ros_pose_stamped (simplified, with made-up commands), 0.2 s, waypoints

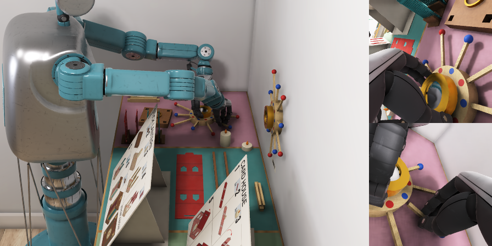R 622 -25 21, 6 3 -100, 83 56 7, 1, tips 16 39 124, 21 54 126, 4 54 126. L 571 53 39, 19 -18 -97, 67 74 0, 62, tips 15 -8 124, 21 -85 125, 3 -84 125. Base. Camera -51 -1600 1067, 27 81 -52, 95 -31 1
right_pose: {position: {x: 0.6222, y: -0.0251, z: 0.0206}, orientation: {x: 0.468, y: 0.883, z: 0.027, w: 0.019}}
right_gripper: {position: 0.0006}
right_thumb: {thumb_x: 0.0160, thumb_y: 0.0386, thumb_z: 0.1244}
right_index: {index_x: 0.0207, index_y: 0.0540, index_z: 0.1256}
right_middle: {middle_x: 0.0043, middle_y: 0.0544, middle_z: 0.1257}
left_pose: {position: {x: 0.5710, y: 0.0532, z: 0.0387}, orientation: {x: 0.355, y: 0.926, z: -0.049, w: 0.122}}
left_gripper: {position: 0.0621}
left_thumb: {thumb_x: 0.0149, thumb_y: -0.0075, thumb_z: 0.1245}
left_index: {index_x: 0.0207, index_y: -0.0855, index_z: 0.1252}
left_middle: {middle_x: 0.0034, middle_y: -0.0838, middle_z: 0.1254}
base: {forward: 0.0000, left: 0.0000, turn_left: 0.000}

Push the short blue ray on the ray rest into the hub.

right_pose: {position: {x: 0.6201, y: -0.0217, z: 0.0196}, orientation: {x: 0.470, y: 0.882, z: 0.022, w: 0.020}}
right_gripper: {position: 0.0000}
right_thumb: {thumb_x: 0.0178, thumb_y: 0.0528, thumb_z: 0.1194}
right_index: {index_x: 0.0200, index_y: 0.0437, index_z: 0.1215}
right_middle: {middle_x: 0.0046, middle_y: 0.0492, middle_z: 0.1234}
left_pose: {position: {x: 0.5705, y: 0.0545, z: 0.0297}, orientation: {x: 0.354, y: 0.926, z: -0.043, w: 0.121}}
left_gripper: {position: 0.0471}
left_thumb: {thumb_x: 0.0175, thumb_y: -0.0295, thumb_z: 0.1225}
left_index: {index_x: 0.0209, index_y: -0.0716, index_z: 0.1246}
left_middle: {middle_x: 0.0039, middle_y: -0.0758, middle_z: 0.1243}
